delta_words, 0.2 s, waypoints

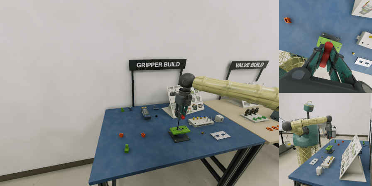R 267 370 508, 0 100 -1, 97 0 22, 19. Base. Camera 560, 0 39 92, 100 0 0

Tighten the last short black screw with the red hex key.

R right 1 ccw 9 close 19 B500500500
